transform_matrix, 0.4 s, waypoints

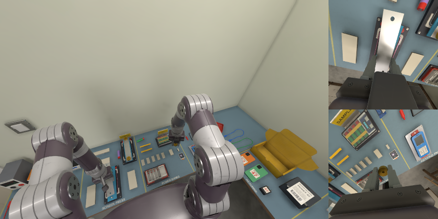R 392 -239 166, -1 0 -100, -40 -92 0, 26. L 346 218 73, 1 0 -100, 11 -99 0, 40. Base. Camera 20 -28 887, 68 -24 -69, -33 -94 0
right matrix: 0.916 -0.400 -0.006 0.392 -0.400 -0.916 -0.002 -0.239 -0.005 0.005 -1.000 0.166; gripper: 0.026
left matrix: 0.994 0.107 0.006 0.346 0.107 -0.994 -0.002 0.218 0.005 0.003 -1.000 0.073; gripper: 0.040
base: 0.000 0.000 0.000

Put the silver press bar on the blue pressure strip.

right matrix: 0.916 -0.400 -0.006 0.392 -0.400 -0.916 -0.003 -0.239 -0.004 0.005 -1.000 0.166; gripper: 0.021
left matrix: 1.000 0.014 -0.005 0.333 0.014 -1.000 0.002 0.215 -0.005 -0.002 -1.000 0.066; gripper: 0.033
